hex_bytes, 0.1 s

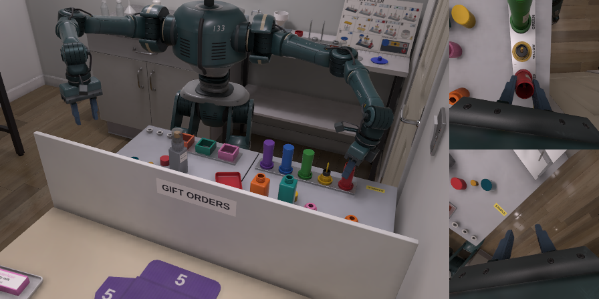R -415 624 1094, 0 100 0, -79 0 -61, 45. L 401 729 985, -17 98 12, 62 1 79, 31. Base. Camera 795, 1 56 83, 100 -3 0

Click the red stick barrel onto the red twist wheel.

80080080080080080097D80A7FB7D0800800800CE8800800800
